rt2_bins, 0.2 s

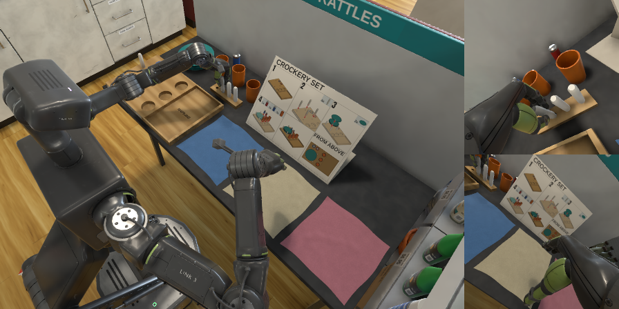R 420 -285 1000, -1 0 -100, 99 16 -1, 96, tips 15 -12 123, 21 106 124, 4 106 125, -13 107 122, -28 104 102. L 676 215 877, 0 0 -100, -99 -11 0, 9, tips 14 -33 124, 24 -57 126, 6 -59 124, -9 -40 58, -21 -40 53. Base. Camera 68 -571 1753, 37 44 -82, 76 -65 0

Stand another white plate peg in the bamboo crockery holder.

0 128 128 128 128 128 128 0 128 128 128 128 128 128 128 128 128 128 128 128 128 128 128 128 128 143 128 128 128 255 129 127 128 128 128 128 128 129 128 128 127 127 128 128 128 128 128 128
